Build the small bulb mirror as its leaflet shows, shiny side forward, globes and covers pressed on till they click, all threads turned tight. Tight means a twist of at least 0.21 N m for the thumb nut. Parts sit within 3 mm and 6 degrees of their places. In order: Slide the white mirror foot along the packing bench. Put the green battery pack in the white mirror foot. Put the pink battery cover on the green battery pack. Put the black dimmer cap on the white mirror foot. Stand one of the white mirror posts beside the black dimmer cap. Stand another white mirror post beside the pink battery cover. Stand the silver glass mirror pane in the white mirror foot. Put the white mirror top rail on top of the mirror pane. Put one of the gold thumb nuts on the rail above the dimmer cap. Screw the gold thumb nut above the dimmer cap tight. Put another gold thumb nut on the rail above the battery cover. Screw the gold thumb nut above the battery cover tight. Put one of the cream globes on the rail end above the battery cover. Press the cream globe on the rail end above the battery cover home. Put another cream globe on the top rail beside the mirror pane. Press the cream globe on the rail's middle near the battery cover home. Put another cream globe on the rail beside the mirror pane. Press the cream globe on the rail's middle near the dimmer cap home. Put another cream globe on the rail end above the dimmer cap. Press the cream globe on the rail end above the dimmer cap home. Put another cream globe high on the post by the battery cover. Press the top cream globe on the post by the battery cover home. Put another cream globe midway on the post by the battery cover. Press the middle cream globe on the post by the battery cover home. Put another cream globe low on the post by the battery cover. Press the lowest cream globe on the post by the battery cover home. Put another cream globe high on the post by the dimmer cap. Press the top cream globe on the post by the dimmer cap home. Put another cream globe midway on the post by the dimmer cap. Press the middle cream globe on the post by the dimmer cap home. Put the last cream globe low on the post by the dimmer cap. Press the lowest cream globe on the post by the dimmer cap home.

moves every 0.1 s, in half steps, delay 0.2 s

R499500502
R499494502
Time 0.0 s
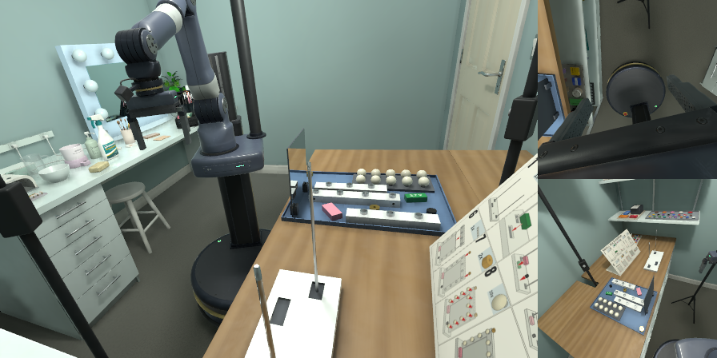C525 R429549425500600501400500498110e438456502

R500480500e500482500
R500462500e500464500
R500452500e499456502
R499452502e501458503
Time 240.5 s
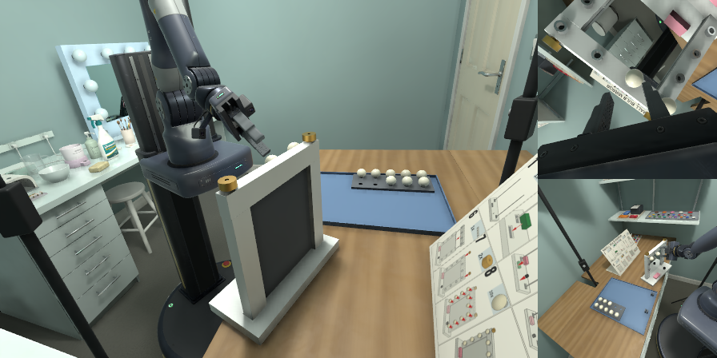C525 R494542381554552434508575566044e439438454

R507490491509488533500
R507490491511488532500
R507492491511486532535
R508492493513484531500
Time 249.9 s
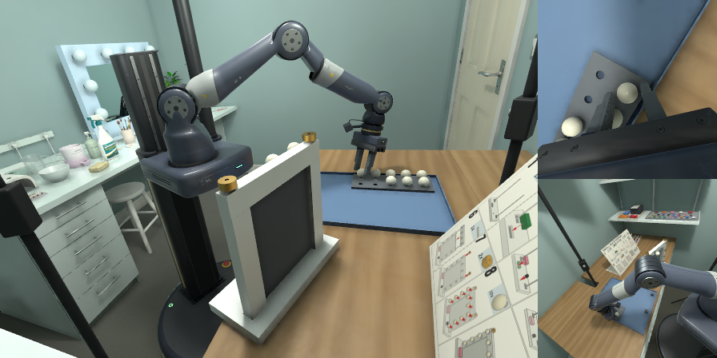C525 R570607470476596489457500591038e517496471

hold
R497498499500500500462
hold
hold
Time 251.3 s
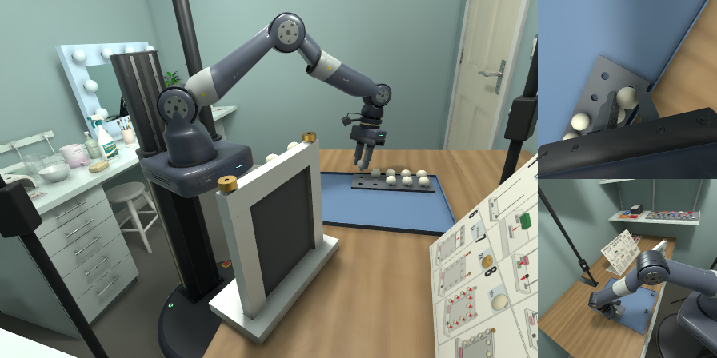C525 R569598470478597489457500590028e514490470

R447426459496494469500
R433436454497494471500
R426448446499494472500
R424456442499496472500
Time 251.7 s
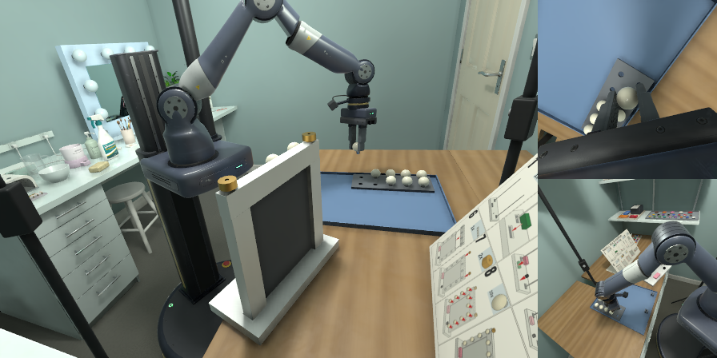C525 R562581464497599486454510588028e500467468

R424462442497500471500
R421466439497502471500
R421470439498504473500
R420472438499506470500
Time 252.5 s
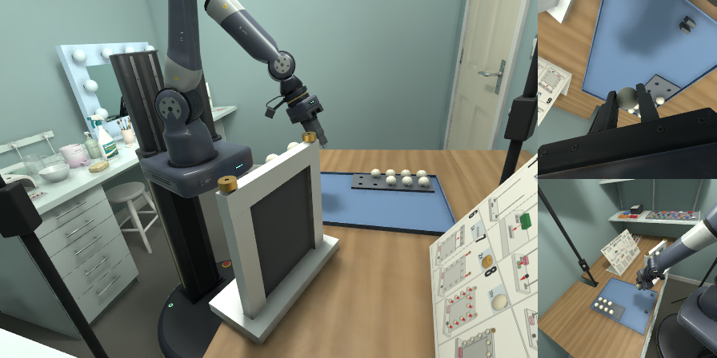C525 R529564438540590483465532588028e458442458

R422478426493522473500
R423478423493524473500
R427480422492526475500
R430482425493528477500
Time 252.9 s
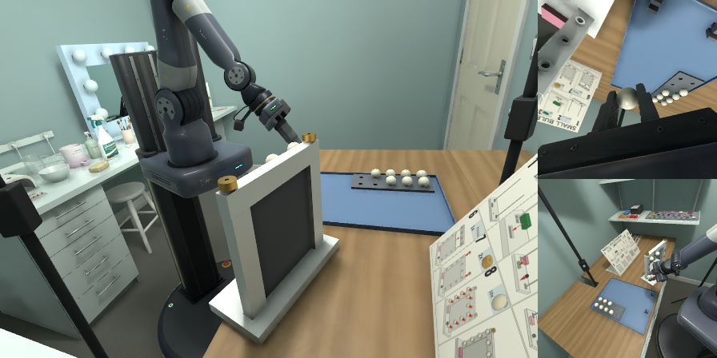C525 R513560423557578474485540590028e445439457

R432484424491530478500
R436486423491530478500
R437486420491530478500
R438486417489530479500
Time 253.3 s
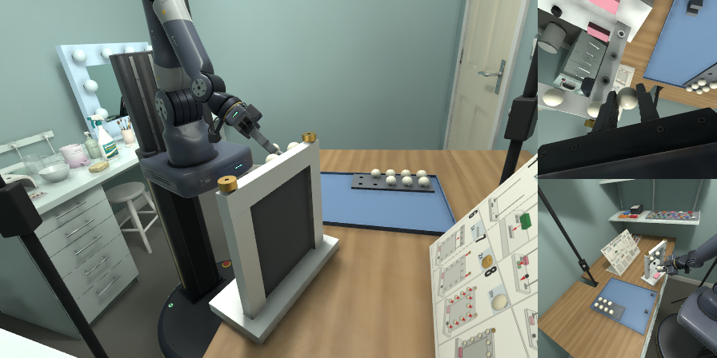C525 R498556407563565458512545588028e441438454

R440488412486528477500
R446488405486526476500
R462488401483518475500
R479488401479512476500
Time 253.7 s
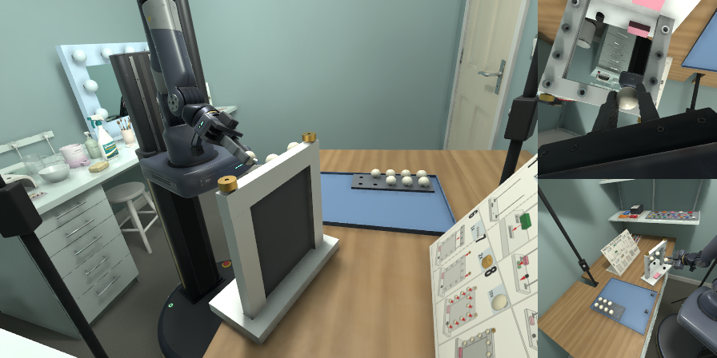C525 R484553390563550440538547579028e441441441

R503492417480502478500
R521494441482496483500
R519496468489496489500
R509498490496498495500
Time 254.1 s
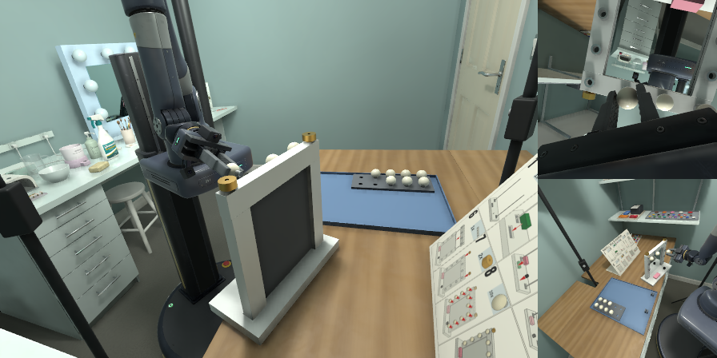C525 R480551370565530430553549569028e440449420

hold
hold
hold
hold
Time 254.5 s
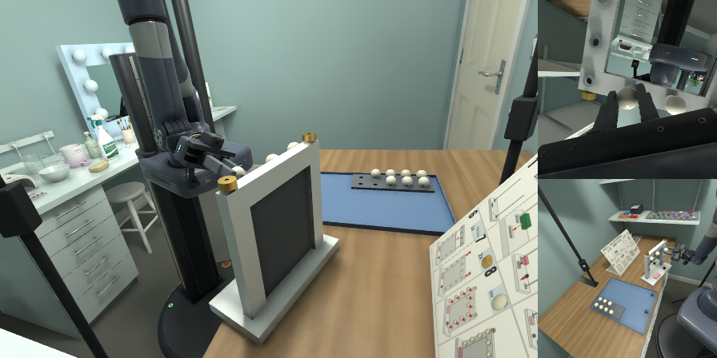C525 R483550366567523430554550568028e442453415

hold
R501500502
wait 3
R511500491
R521498483
R519498483
R511498489
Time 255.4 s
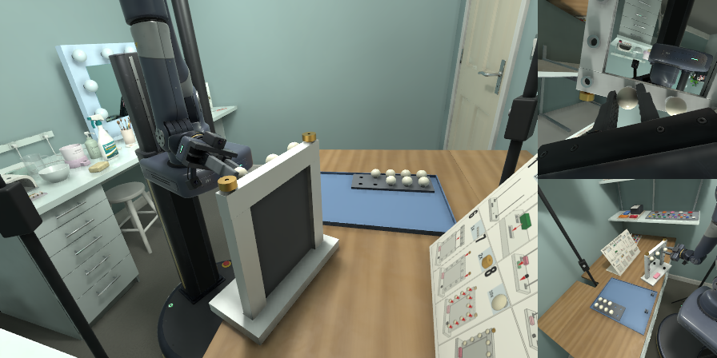C525 R485550364567523430554550568028e442453415

R505500496
hold
hold
R502500499500498500508
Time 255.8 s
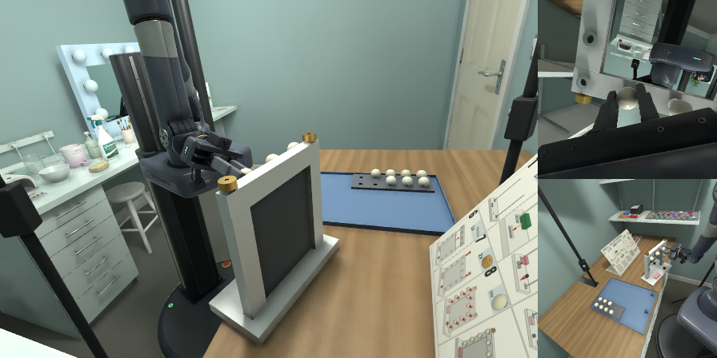C525 R487550362567523430554550568028e444453415

R505500496
hold
hold
hold
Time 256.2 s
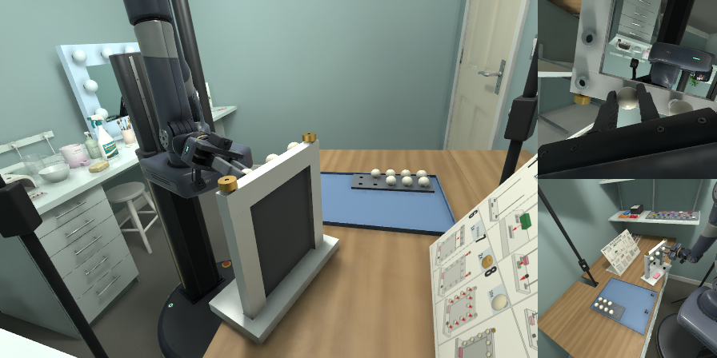C525 R488550362568523430554550568028e445453414

hold
R502500499500500500516
hold
hold
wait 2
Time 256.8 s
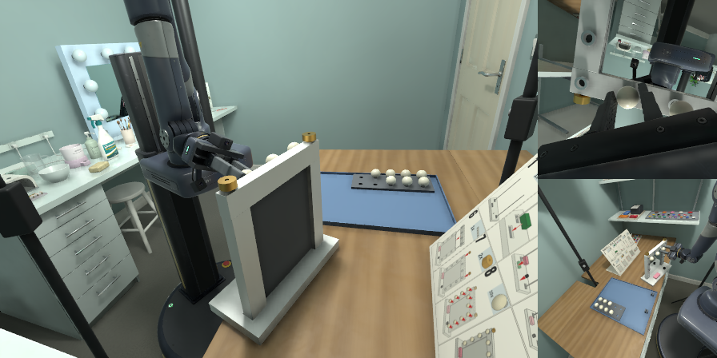C525 R488550362568523430554550568038e445453414

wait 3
R486494514
R464488539499500503500
R457484543497500510500
R472490527496500523500
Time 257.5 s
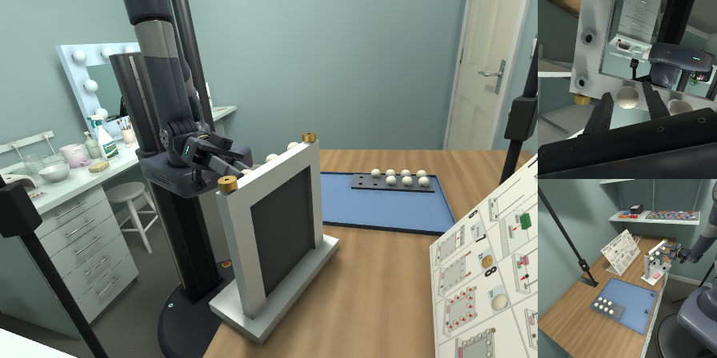C525 R487550363568523430553550568044e444453415

R489492509494500533500
R495490504491500536500
R498488501491498536500
R501488497493496535500
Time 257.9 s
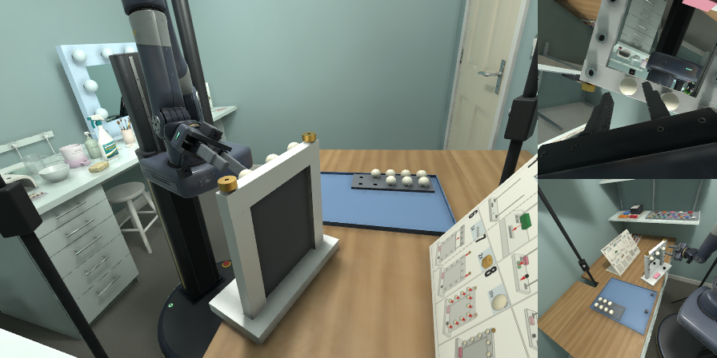C525 R481548369564531429545559567044e440446425

R502488495493496535500
R503488492493496535500
R503488492495496535500
R503488492497494536500
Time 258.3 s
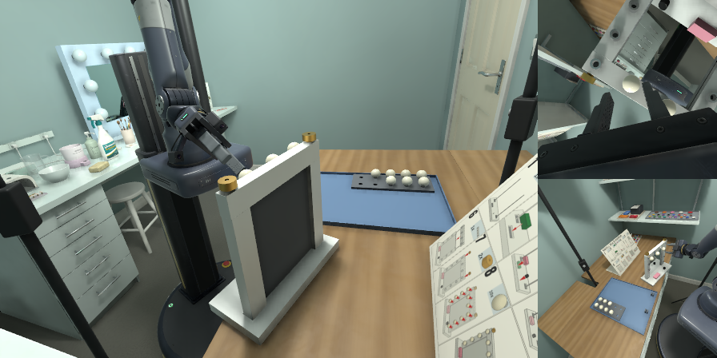C525 R481545368555542428525574563044e439441439

R506488493500492537500
R505488491502494536500
R505490491504492535500
R506490493507492534500
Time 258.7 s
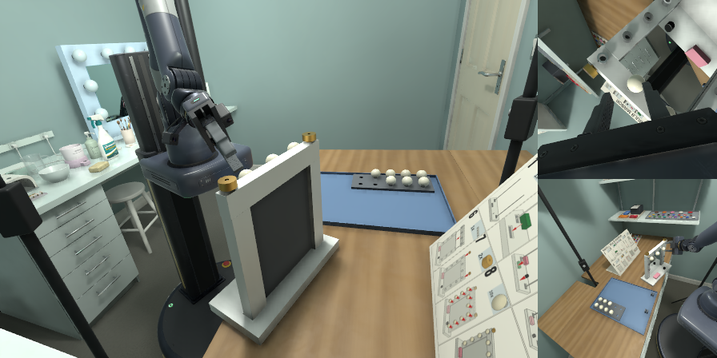C525 R482543367546554429501579561044e438439449

R504488490509492533500
R507490491511490532500
R508492493515488531535
R508492494517488530500
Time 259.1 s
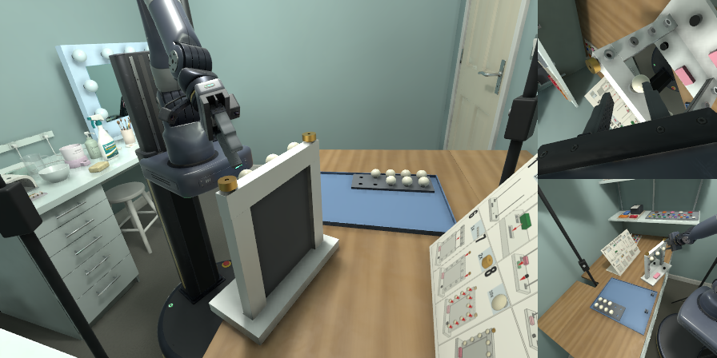C525 R483540365534568435477573564044e437438454

R508492493518488527500
R506492493520488527500
R508492493523486525500
R508494494524486522500
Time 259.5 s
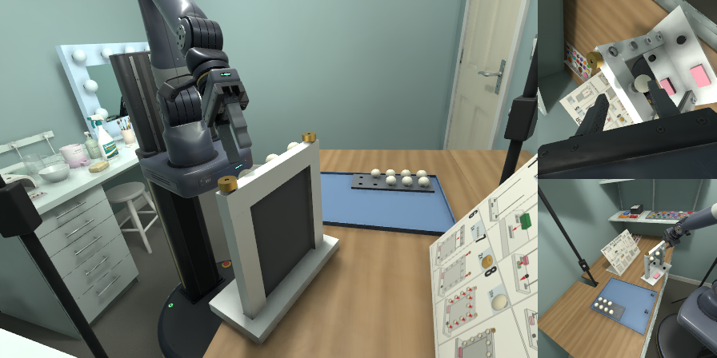C525 R485539363522581446456558568064e439438453

R508494494525486520500
R508494494527484519500
R508496494528484516500
R509498496529482514500
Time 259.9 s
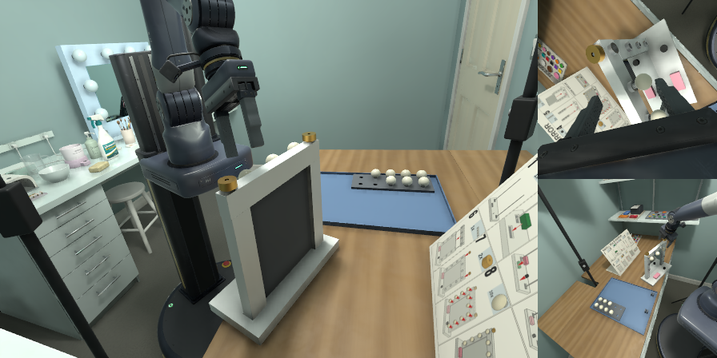C525 R487537362511592464439536571079e443440446

R507502497529482512500
R504506498530484509500
R503518501527488508500
R501534502518492506500
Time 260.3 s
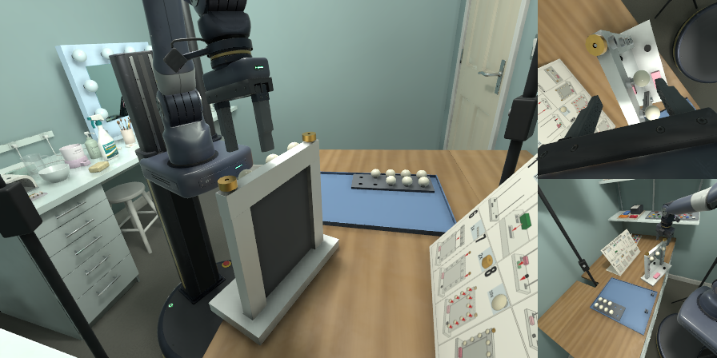C525 R489537361504599485427513567079e448443436

R499536503510494503500
R499520503
hold
hold
